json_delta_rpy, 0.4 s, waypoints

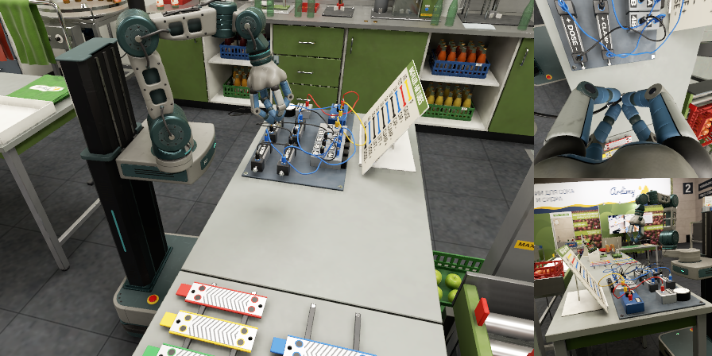R 430 -79 1097, 27 -5 -96, 55 -82 19, 10, tips 0 -19 155, 11 0 152, 0 10 152, -18 0 155. Base. Camera 563 -1046 1584, -13 80 -59, 99 16 -1

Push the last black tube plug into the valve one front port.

{"arm": {"position": {"x": 11.0, "y": 45.7, "z": 11.2}, "rotation": {"roll": 2.0, "pitch": 9.5, "yaw": 24.8}, "grip": 0.00, "thumb": {"thumb_x": 0.0, "thumb_y": 8.1, "thumb_z": -3.8}, "index": {"index_x": -5.0, "index_y": 0.0, "index_z": -2.4}, "middle": {"middle_x": 0.0, "middle_y": -5.1, "middle_z": -2.4}, "ring": {"ring_x": 13.0, "ring_y": -1.0, "ring_z": -6.1}}}
